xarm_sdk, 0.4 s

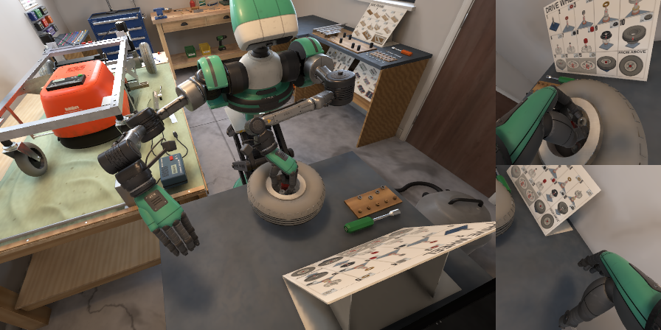R 584 -436 194, 0 0 -100, 89 46 0, 95, tips 15 -8 124, 21 102 126, 4 102 125, -12 103 122, -27 100 104. L 507 -119 113, 18 -13 -98, -69 -72 -3, 6, tips 15 -31 125, 15 -62 125, 7 -43 72, -9 -40 65, -21 -39 59. Base. Camera 939 -349 690, -70 20 -69, 34 94 -7
right.set_servo_cartesian([583.5, -436.0, 193.8, 179.8, 0.0, 117.5])
right.set_gripper_position(843)
right.move_thumb(15.1, -8.4, 123.9)
right.move_index(20.8, 101.8, 125.5)
right.move_middle(4.1, 101.8, 125.2)
right.move_ring(-12.3, 102.7, 121.6)
right.move_little(-27.5, 100.5, 104.4)
left.set_servo_cartesian([506.7, -118.5, 113.5, -178.1, -12.5, -44.1])
left.set_gripper_position(56)
left.move_thumb(15.2, -31.3, 124.7)
left.move_index(15.3, -62.0, 125.3)
left.move_middle(6.6, -43.4, 72.5)
left.move_ring(-9.5, -40.2, 64.9)
left.move_little(-20.9, -39.0, 58.6)
base.move(0.0, 0.0, 0.0)

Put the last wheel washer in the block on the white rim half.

right.set_servo_cartesian([583.4, -435.8, 193.7, 179.9, 0.0, 117.5])
right.set_gripper_position(844)
right.move_thumb(14.8, -9.4, 124.2)
right.move_index(20.9, 102.4, 124.9)
right.move_middle(4.1, 101.6, 125.2)
right.move_little(-27.8, 101.9, 103.6)
left.set_servo_cartesian([507.3, -118.5, 109.5, -178.2, -12.5, -44.1])
left.set_gripper_position(35)
left.move_thumb(15.3, -33.2, 124.3)
left.move_index(15.3, -60.9, 125.6)
left.move_middle(6.6, -43.4, 72.4)
left.move_ring(-9.6, -40.3, 65.2)
left.move_little(-20.6, -39.0, 58.5)
